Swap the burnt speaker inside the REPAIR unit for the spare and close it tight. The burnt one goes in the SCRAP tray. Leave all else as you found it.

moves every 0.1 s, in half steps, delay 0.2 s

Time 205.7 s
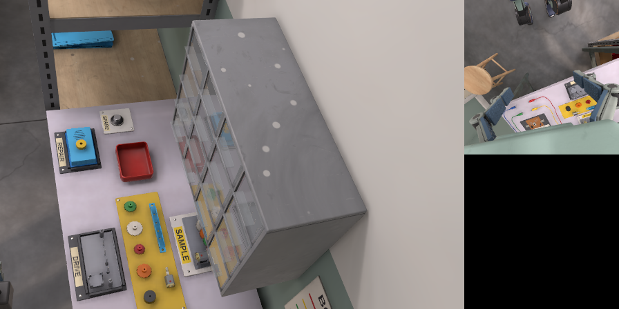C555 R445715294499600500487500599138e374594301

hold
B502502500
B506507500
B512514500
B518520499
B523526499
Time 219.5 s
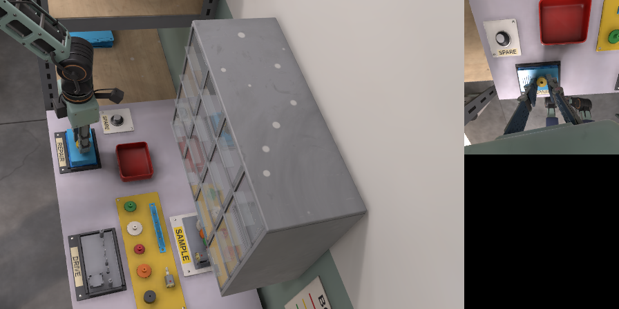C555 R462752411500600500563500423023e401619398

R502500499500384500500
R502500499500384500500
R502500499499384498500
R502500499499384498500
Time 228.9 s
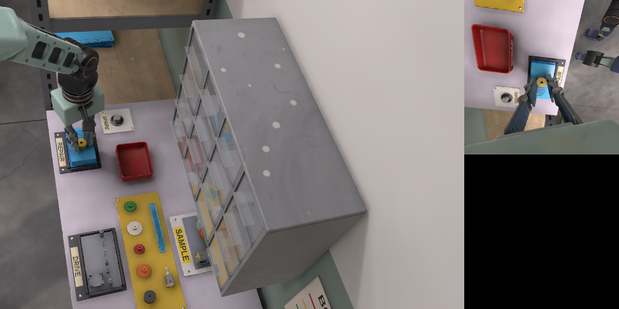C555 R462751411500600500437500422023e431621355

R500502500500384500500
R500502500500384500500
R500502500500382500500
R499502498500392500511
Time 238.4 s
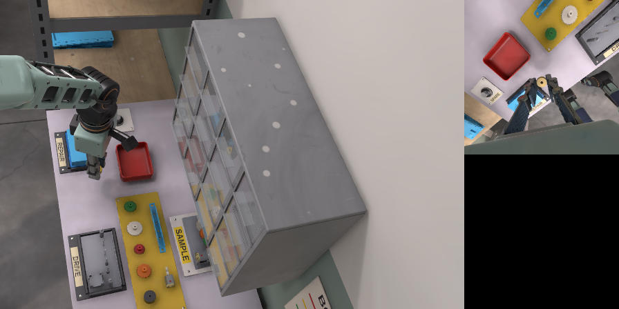C555 R474751390500600500471500404023e434623339

R500528500500500500511
hold
R500502500
hold
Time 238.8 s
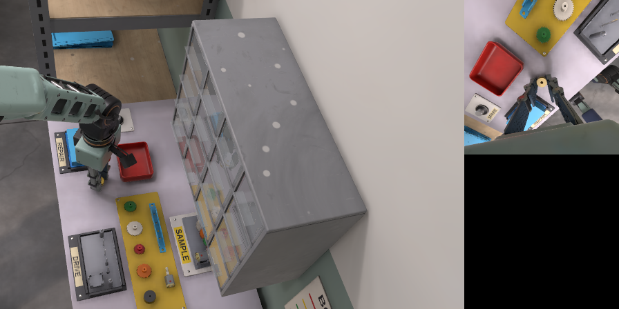C555 R475759390500600500467500405027e437627341

hold
hold
R500478500
R498456501500502500538
R492444511500514500500
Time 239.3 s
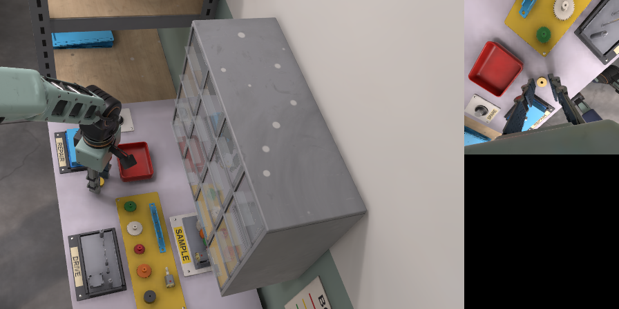C555 R475759390500600500468500405034e436626341

R482448527500532500500e476466510
R466464553500562500500
R454486574501588502500
R450498583501596502500
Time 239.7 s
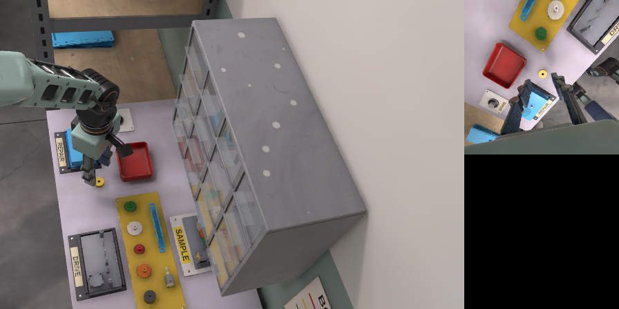C555 R472748394500600500451500413064e431619344

R454506574500590500500
R469522551500562500500
R485536528500534500500
R495538509501514502500
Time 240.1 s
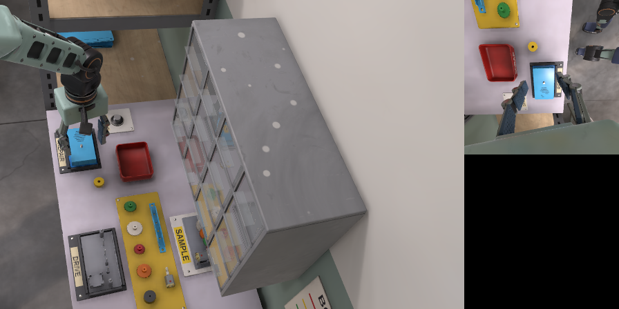C555 R462748411500600500407500463072e426617360

R497530504502504499460
R500516500502500499460
R500504500500498500460
R499500498500498500460
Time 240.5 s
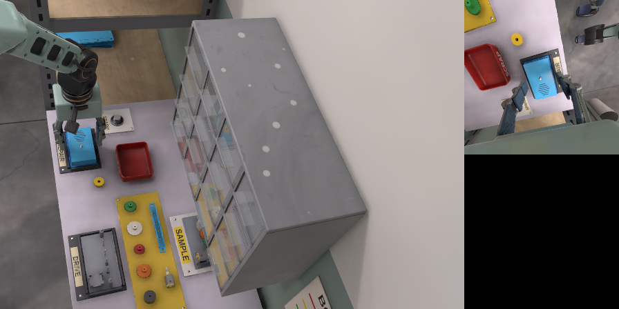C555 R461755413500600500404500473070e428620364

R500500500500500500460
R500500500500500500490
R500500500500500500490
R500500500500500500490
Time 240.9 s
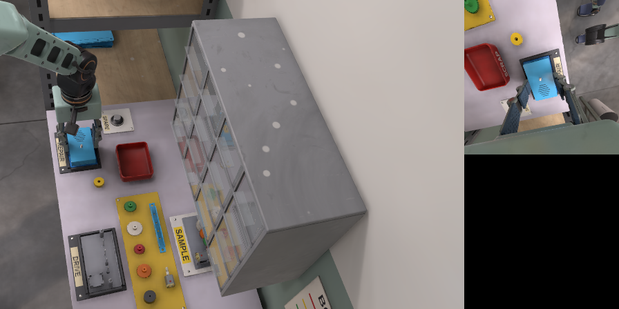C555 R461755413500600500404500472056e428620364

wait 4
R500484500
R499466498
R501458493
R502458486
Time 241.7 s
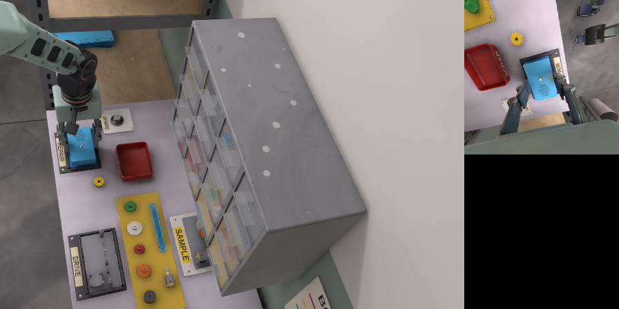C555 R461753413500600500404500472055e426618362

R505468460
R510482430
R515494408
R517498394
